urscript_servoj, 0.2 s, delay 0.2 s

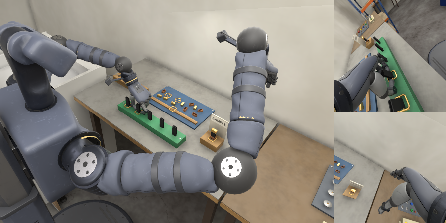R joints 118 54 -83 86 -95 89 -148, 579 -321 333, 0 0 -100, 100 0 0, 96, tips 15 -12 123, 21 106 124, 4 106 125, -13 107 122, -28 104 102. L joints 88 51 -95 114 103 -51 -28, 446 98 30, 0 0 -100, -10 100 0, 15, tips 18 -26 107, 17 -66 109, 6 -45 62, -10 -42 56, -22 -42 51. Torso joints 567. Base. Camera -74 -611 802, 53 54 -66, 73 -68 3
servoj([2.0597, 0.9493, -1.4471, 1.5087, -1.6614, 1.5609, -2.5873]) # right
rq_move(0) # right
set_thumb([0.015, -0.012, 0.123]) # right
set_index([0.021, 0.106, 0.124]) # right
set_middle([0.004, 0.106, 0.125]) # right
set_ring([-0.013, 0.107, 0.122]) # right
set_little([-0.028, 0.104, 0.102]) # right
servoj([1.5348, 0.8872, -1.6612, 1.9837, 1.7890, -0.8847, -0.4869]) # left
rq_move(215) # left
set_thumb([0.018, -0.026, 0.107]) # left
set_index([0.017, -0.066, 0.109]) # left
set_middle([0.006, -0.045, 0.062]) # left
set_ring([-0.010, -0.042, 0.056]) # left
set_little([-0.022, -0.042, 0.051]) # left
set_torso([0.567])
set_base([0.000, 0.000, 0.0000])

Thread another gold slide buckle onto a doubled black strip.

servoj([1.5339, 0.8879, -1.6617, 1.9858, 1.7863, -0.8828, -0.4853]) # left
rq_move(255) # left
set_thumb([0.018, -0.028, 0.106]) # left
set_index([0.018, -0.062, 0.107]) # left
set_middle([0.006, -0.044, 0.063]) # left
set_ring([-0.010, -0.042, 0.057]) # left
set_base([0.000, 0.000, -0.0001])
